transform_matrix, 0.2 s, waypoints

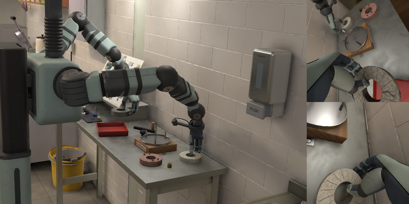R 594 -142 766, -19 -19 -96, 68 68 -27, 33, tips 12 16 105, 18 62 105, 4 62 106, -10 62 102. L 443 188 872, -14 22 -97, -50 82 26, 19, tips 13 -22 105, 17 -54 105, 3 -54 106, -10 -48 102. Base. Camera -336 -1463 1394, 47 85 -25, 88 -47 5
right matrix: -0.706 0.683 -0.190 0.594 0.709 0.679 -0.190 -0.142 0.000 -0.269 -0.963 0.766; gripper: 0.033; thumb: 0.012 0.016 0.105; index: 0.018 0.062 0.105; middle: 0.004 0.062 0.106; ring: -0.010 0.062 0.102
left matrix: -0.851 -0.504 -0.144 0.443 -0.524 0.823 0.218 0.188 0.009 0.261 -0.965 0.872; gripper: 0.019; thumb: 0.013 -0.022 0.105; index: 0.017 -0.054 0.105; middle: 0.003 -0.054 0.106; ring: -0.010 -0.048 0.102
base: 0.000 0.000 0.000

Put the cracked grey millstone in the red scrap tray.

right matrix: -0.705 0.683 -0.191 0.594 0.709 0.679 -0.190 -0.142 0.000 -0.269 -0.963 0.766; index: 0.018 0.062 0.106; middle: 0.004 0.063 0.106
left matrix: -0.882 -0.452 -0.133 0.425 -0.471 0.850 0.234 0.231 0.007 0.269 -0.963 0.853; gripper: 0.005; thumb: 0.013 -0.048 0.095; index: 0.016 -0.037 0.099; middle: 0.004 -0.045 0.102; ring: -0.010 -0.046 0.101
